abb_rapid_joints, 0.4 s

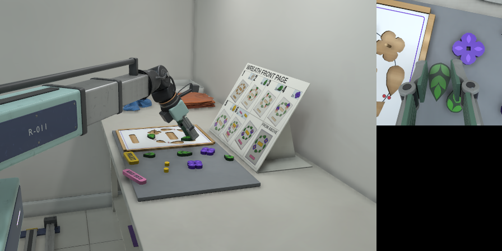R joints -51 89 132 135 -23 -62 43, 629 599 73, 55 14 -83, 24 -97 0, 28. Torso joints 564. Base. Camera 253 -558 476, 29 91 -30, 95 -30 2
MoveAbsJ [-51.3,89.0,132.2,135.3,-22.6,-62.3,43.1], vmax, fine, tool0;
g_MoveTo 28.0;
Set_torso [563.6];
Set_base [0.0,0.0,0.0];

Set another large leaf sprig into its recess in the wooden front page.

MoveAbsJ [-56.2,87.1,159.6,162.6,-27.3,-64.8,54.3], vmax, fine, tool0;
g_MoveTo 25.9;
